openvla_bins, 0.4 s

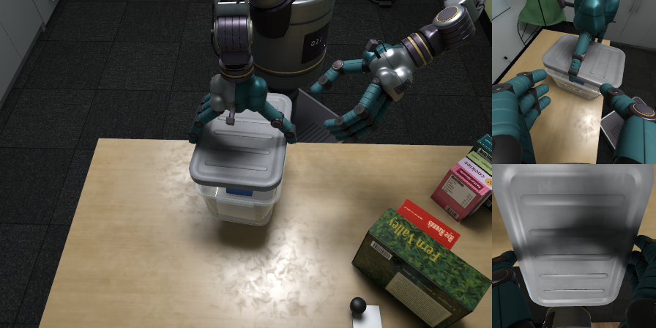R -10 -84 1191, 5 62 79, -98 -10 15, 202, tips 0 -143 216, 37 140 219, 0 140 219, -37 140 219. L 225 -153 1100, -78 50 38, -23 -79 57, 123, tips 0 77 232, 37 -74 234, 0 -74 235, -37 -74 235. Camera 1177, -2 -58 -82

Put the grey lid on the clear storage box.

127 142 145 128 128 129 255 128 127 128 128 128 128 128 127 129 128 128 128 128 128 128 128 128 128 155 128 128 128 128 128 128 128 128 128 128 128 128
